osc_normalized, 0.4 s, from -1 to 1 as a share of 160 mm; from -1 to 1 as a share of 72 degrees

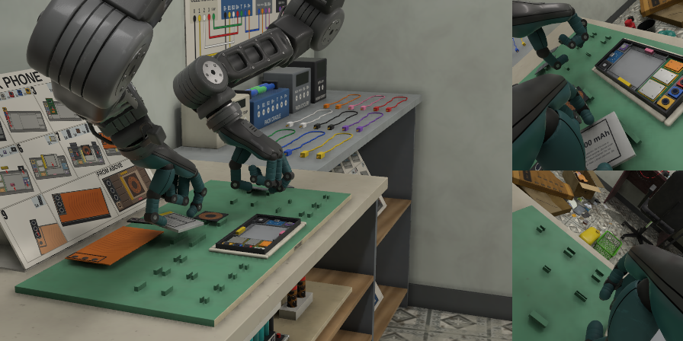R 168 -106 45, 3 -1 -100, -99 -13 -3, 16, tips 17 25 106, 17 69 108, 6 43 74, -10 41 66. L 236 77 41, -2 4 -100, 28 96 3, 33, tips 15 -14 111, 15 -79 112, 6 -45 64, -10 -42 58. Base. Camera -337 1139 419, 37 -90 -24, -93 -38 -1

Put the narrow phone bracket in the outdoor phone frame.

[0.088, -0.519, -0.021, 0.039, -0.015, 0.161, 0.66, 0.000, 0.000, 0.000, 0.000, 0.000, 0.000, 0.000, 0.000, 0.000, 0.000, 0.000, 0.000, -0.225, -0.154, -0.020, -0.008, 0.013, 0.458, 0.65, 0.000, 0.000, 0.000, 0.000, 0.000, 0.000, 0.000, 0.000, 0.000, 0.000, 0.000, 0.000, 0.000, 0.000, 0.000]
